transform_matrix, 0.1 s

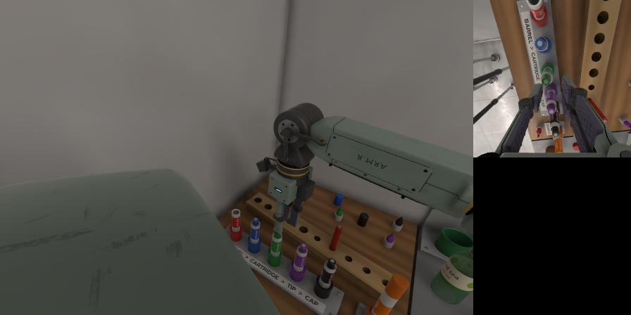R 472 363 956, 1 1 -100, 96 29 1, 30. Base. Camera 197 80 1364, 40 76 -52, 89 -46 0
matrix: -0.290 0.957 0.009 0.472 0.957 0.290 0.006 0.363 0.003 0.010 -1.000 0.956; gripper: 0.030
base: 0.000 0.000 0.000

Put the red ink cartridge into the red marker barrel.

matrix: -0.289 0.957 0.007 0.519 0.957 0.289 0.003 0.345 0.001 0.007 -1.000 0.959
